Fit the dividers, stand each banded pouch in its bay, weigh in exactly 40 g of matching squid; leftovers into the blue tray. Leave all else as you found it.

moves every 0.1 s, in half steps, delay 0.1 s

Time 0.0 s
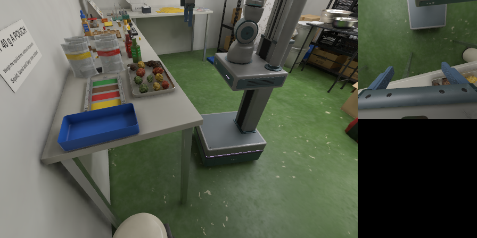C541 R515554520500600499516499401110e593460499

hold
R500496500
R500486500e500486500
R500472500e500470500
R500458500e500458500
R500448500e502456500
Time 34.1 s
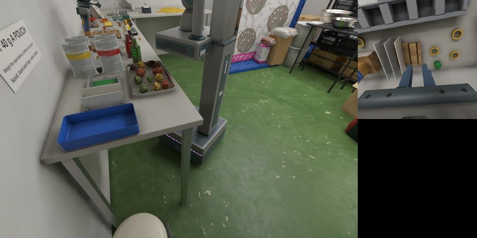C541 R350570550484599495529500404021e439480554

R474522551
R488510524501502502500
hold
hold
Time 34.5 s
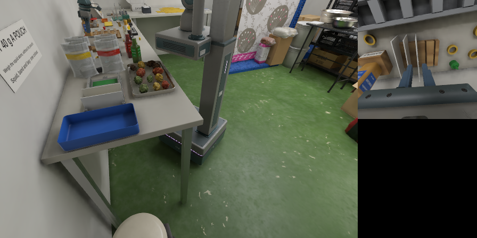C541 R342576564484599495528499404021e436492558

hold
hold
R501522498
R501544498500498500500
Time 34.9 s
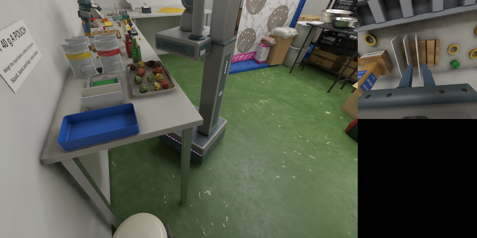C541 R342576564483598495528500404021e436491558

R501562498
R499560498
R501556498
R500550500
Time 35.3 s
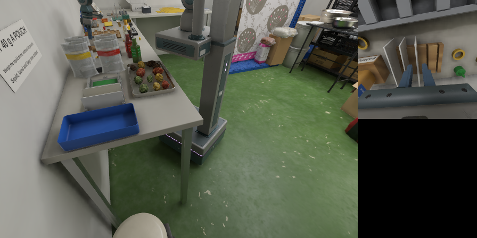C541 R342588563483598495528500404021e434497558

R502532501
hold
R500498500
hold
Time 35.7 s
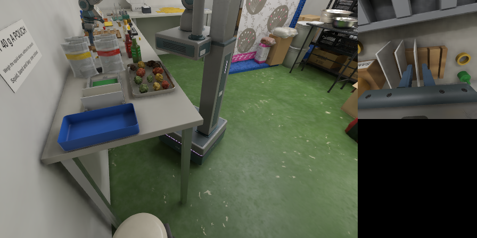C541 R343593563483598495528500404021e433501558

R500500500500500500479
hold
hold
hold
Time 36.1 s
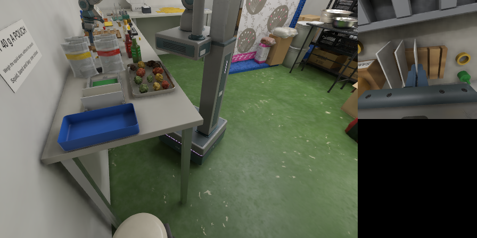C541 R342593563483598495528500404002e433501558

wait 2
R499466502
R499432502
R503400497
R511396482
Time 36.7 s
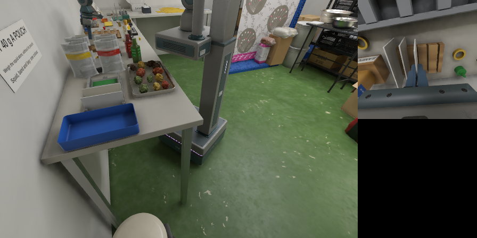C541 R342587563483598495528500404002e434497558

R522408454
R538432423
R547446407499498502500
R549450405e539416471
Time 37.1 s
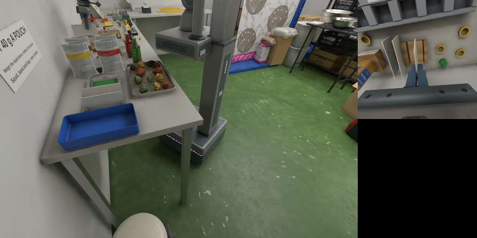C541 R348568553483598495528500404002e439480555

R549450405498498501500
R549450405498498501500
R550450403
R550450403499498502500
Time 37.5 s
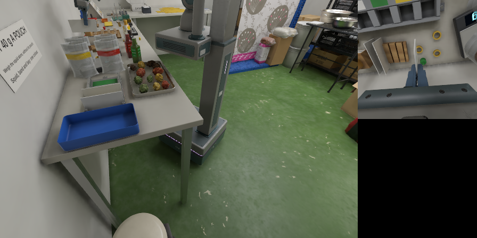C541 R358558533481598494530500404002e447464548

R549450405
R549450405
R549450405498498501500
R549452405
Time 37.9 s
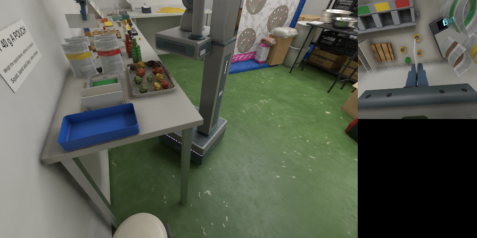C541 R368547514480598494530500405002e456453539

R549454405
R550460401499498502500
R551474398
R554488396499498502500
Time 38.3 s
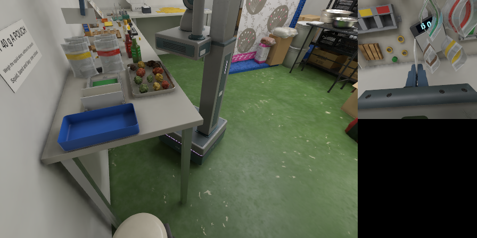C541 R379539494478597493532500405002e464445530

R554496396
R554498396498498501500
R554498396
R556500397499498502500
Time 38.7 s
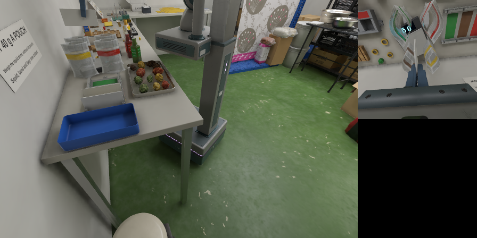C541 R390538473478597492533500405002e469442521

R554504396499498502500
R553514398499498504500
R550536403
R546556411
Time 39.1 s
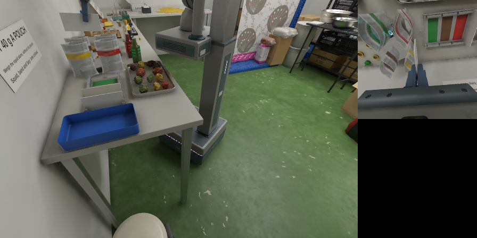C541 R401540453476597492534500406002e472441511

R542568416498498501500
R542572418
R544572418
R544572418499500502500
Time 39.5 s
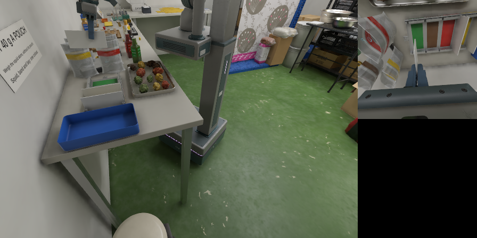C541 R408552437476597491534500406002e470446499

R544574418
R541574420499498504500
R534576432
R528578449
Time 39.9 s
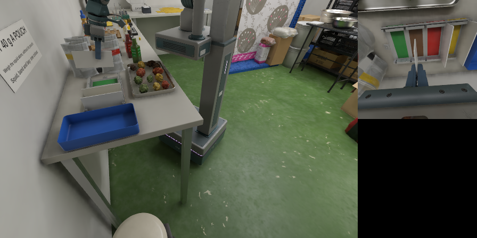C541 R418569419474596490535500406002e469455484

R516576471
R507566489
R501540498
R500514500
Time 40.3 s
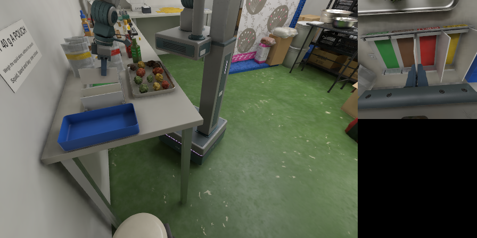C541 R421583414474596490535500406002e468464473

hold
hold
hold
R504514501
R508530502
